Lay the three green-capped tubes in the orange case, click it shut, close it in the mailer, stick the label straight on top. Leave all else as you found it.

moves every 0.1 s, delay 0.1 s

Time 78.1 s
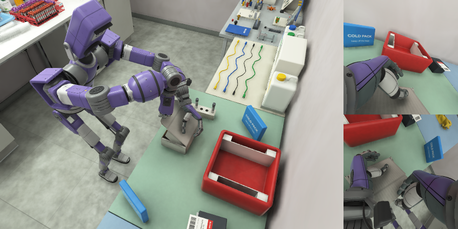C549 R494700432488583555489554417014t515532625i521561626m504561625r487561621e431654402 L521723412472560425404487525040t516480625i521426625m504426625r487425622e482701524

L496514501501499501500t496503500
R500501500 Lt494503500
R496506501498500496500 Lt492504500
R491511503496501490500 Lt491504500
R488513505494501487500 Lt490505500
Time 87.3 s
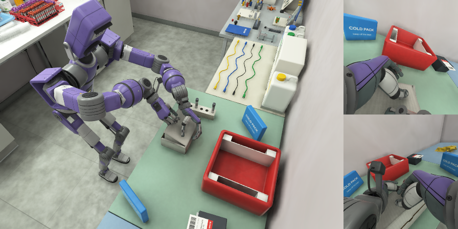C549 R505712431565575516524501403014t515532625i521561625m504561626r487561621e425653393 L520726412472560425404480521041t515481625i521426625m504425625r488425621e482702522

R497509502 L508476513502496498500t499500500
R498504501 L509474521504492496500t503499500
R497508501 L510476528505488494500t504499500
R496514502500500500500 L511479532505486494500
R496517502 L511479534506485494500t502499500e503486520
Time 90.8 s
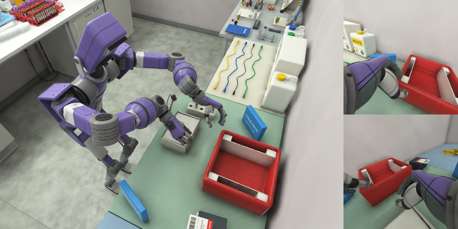C549 R521714404565574516523500403014t515532625i521561625m504561626r488562621e442653366 L551703413516574435403500477041t515481625i521426625m504425625r488425621e504689510

Rt500497500i500504501m500501500
Rt500485502i501518503m500511502r500492495
Rt500470502i502531502m500527503r502478478
Rt500462498i502533498m501533501r502479461
Rt501470496i502526496m502533497r502489458
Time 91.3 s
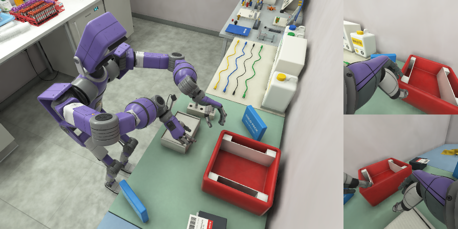C549 R521714404565574516523500403044t515517627i522580629m504574628r488551613e442653366 L551703413516574435403500477041t515481625i521426625m504425625r488425621e504689510

Rr500500470
Rr500502486
Rr500500494
R500500499t500501500i500496501m500498500r500500497 Lt500498500i500502500m500502500r500501500
R498501492503504499500t500507501i500490501m500492500 L498501502501504498500t500494500i500505500m500505500r500505500
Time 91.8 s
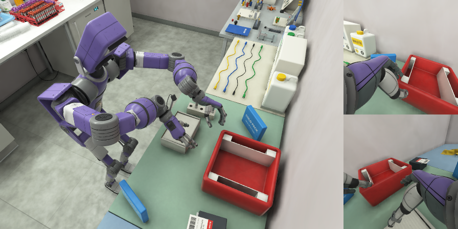C549 R521714404565574516523500403096t515488623i524606624m506606625r490540568e442653366 L551703413516574435403500477041t515481625i521426625m504425625r488425621e504689510

R496502483507508498500t499512501i500486501m500488500 L496501505502510496500i500505500m500505500
R495502475511511498500t499515501i500488500m500488500 L495502507504515495500t500495500i500505500m500505500r500505500
R495502471512513497500t500513500i500489500m500488500 L494502508504517494500t500495500i500505500m500505500r500505500
R494503468513514497500t500512500i500489500m500488500 L493502508504518493500t500495500i500505500m500505500r500504500
R494503468513514497500t500513500i500489500m500488500 L493502509504518493500t500495500i500506500m500505500r500505500
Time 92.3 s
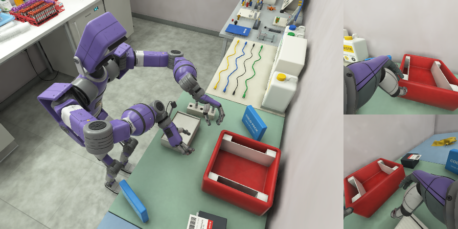C549 R520715395570570516509513401070t515504624i524588626m506591625r490541566e438656360 L549704415509576436400508495027t515474625i521433626m504432625r488432621e503689517

R494503469513514497500t500506500i500496500m500489500 L494503508504518493500t500495500i500506500m500505500r500505500
R494503470513514497500t500504500i500496500m500495500e483506485 L494503508504518493500t500495500i500506500m500505500r500505500e495495520
R494503470513514497500t500503500m500497500e483504487 L494503508504518493500t500495500i500506500m500505500r500505500
R494503469513514497500t500501500i500499500 L493502509504518493500t500495500i500506500m500505500r500505500
R493503468513515497500t500506499i500496499m500496499r500500499 L493502509504519493500t500495500i500506500m500505500r500505500
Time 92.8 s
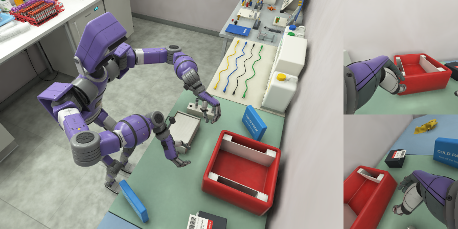C549 R517716379577562513486536408047t515515624i524577626m506578625r490541566e428660351 L545706420499581441406520528010t515466625i521442626m504440625r488440621e501688527

R494503469513514497500t500499500i500499500m500499500r500499500 L493502508504519494500t500495500i500506500m500505500r500505500
R494502470512514497500t500501500 L493502507505518494500t500495500m500506500r500505500
R494503469512514497500r500500501 L493502508505518493500t500498499m500501499r500505500
R494503469513514497500 L493503508504518493500t500492498i499505498m500503499
R494503469513514497500 L493503508504518493500t501486495i499508496m500504498
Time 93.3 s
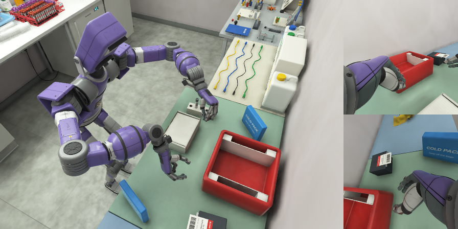C549 R514717362583556506467557425044t515517624i524576626m506576625r490540566e419665345 L541707424491586449424527559000t515460625i521448626m504448625r488448622e499686532

R494502469513515497500 L493503508504519493500t502484494i499509496
R494502470513515497500e488503495 L493502507505519493500t501494498i500504498m500501500
R495502470513514497500 L492503507505519493500t501498499i499503499m501500500
R495502470513514496500 L492502507504518493500i500503499
R494503469513514497500 L493503508504518493500
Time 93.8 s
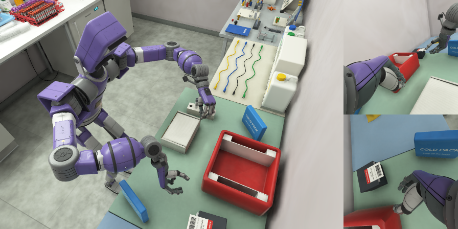C549 R511718346586550496454574451043t515518624i524576626m506576625r490540566e411668342 L537708429487591460451529582000t514457624i521448626m504449625r488449622e499686533

R494503470513514497500 L492503508504518493500
R494502470512514497500 L492503508505518493500i499503499
R494503470512514497500 L492503508505519493500
R495502470513514497500 L493502507504518493500
R495503469513514497500 L492502507504519493500e503497494
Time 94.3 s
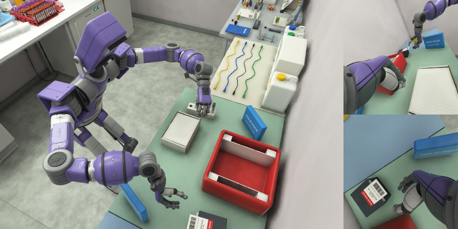C549 R507719328587547484451586485043t515518624i524576626m506576625r490540566e407671340 L532710434487595472487526596000t515458624i521448626m505449625r488449622e499687531

R496504470512514497500 L492502508505518493500
R496507472512513497500e499502500 L492502508505518493500
R500513479509509497500 L492503507504518493500
R504519488504505499500 L493503506504517494500
R504516496 L494502506504514495500
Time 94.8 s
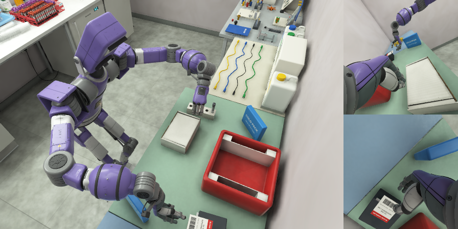C549 R506724314585547476455588513043t515518624i524576626m506576625r490540566e406673339 L528712438492598483522519596000t515458624i521448626m505449625r488449622e501686528

L496501505503510496500t500497499
L497501503502506498500
hold
Li500503499
hold
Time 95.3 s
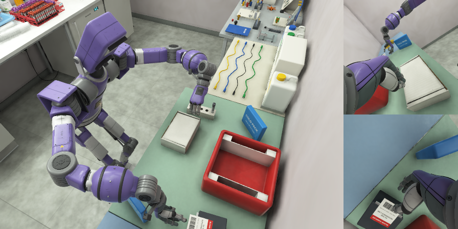C549 R507727314585547475455588513043t515518624i524576626m506576625r490540566e408675340 L527712440495599487535514593000t514458624i521448626m505449625r488449622e501686526

Rt500501500i500497500m500498500
R505500498t500505500i500494500m500495500
R512501496i500494500
R517501496t500504500i500494500m500495500
R517501496t500504500i500494500m500495500
R516500496t500504500i500494500m500495500
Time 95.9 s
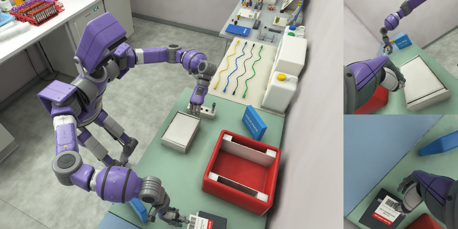C549 R511727312585547475455588513033t515522624i524569626m506571625r490540566e413675341 L527712440495599487535514593000t514458624i522448626m505449625r488449622e501686526

R514501495t500504500i500494500m500495500
R509501497t500504500i500494500m500495500
Rt500504500i500494500m500495500
Rt500504500i500493500m500495500
Rt500505500i500493500m500495500
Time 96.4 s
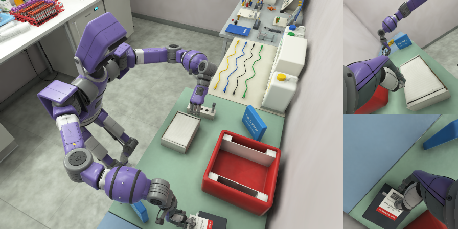C549 R517727311585547475455588513018t515528624i524560626m506563625r490540566e420676344 L527712440495599487535514593000t514458624i522448626m505449625r488449622e501686526

Rt500505500i500493499m500495500
Rt500505500i500495499m500495500
Rt500505500m500495500
Rt500505500m500495500
Rt500505500m500496500 Lt501497499
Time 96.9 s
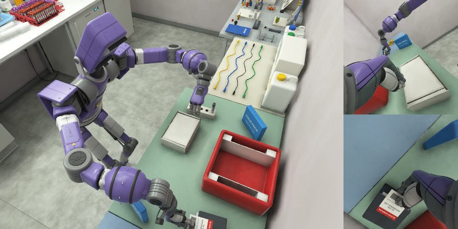C549 R517727311585547475455588513003t515535624i524551625m506555625r490540566e419676344 L527712440495599487535514593000t514458624i522448626m505449625r488449622e501686526

Rt500502499m500499499
Rt500505498i499497499m500499498r500500499
Rt500509496i498495498m500497497r500500497
Rt501511496i498494498m500496498
R500500500r500500497 Lt501496499i499504499
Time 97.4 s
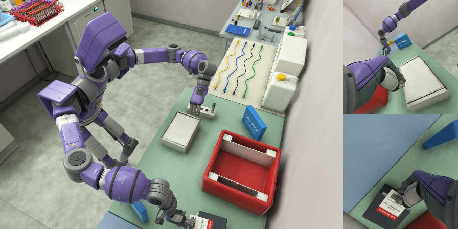C549 R517727311585547475455588513000t515538624i524550625m506551624r490540565e419676344 L527712440495599487535514593000t515458624i522448626m505449625r488449622e501686526

Rr500500497
hold
Rr500500497 Lt501497499i500503499
R500496500
R500490500r500501497
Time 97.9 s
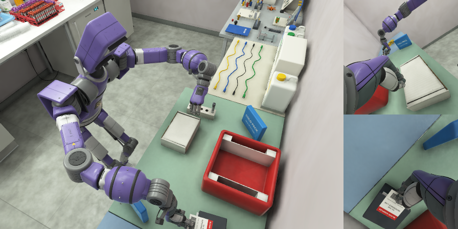C549 R517727311585547475455588513000t515538624i523550625m506551624r490540561e420676344 L527712440495599487535514593000t515458624i521449626m505449625r488449622e501686526

R500486500
R500485500
R500484500t501509497r500501498
R500482500
R500479500
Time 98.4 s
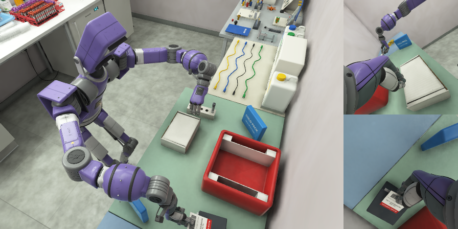C549 R517721311585547475455588513000t515538624i523550625m506551624r490542557e419674344 L527712440495599487535514593000t515458624i521449626m505449625r488449622e501686526

R500477500
R500478500
R501480501 Lt500497499
R500481511
R498482524500501500500
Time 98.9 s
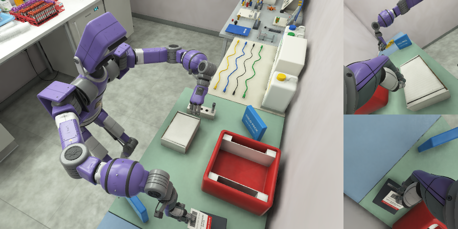C549 R517710311585547475455588513000t515538624i523550625m506551624r490542556e420669345 L527712440495599487535514593000t515458624i521449626m505449625r488449622e501686526

R496487539
R496493551501502501500e490488498
R496498556501502501500
R496498559501502501500 L500500500
R495499558501502502500
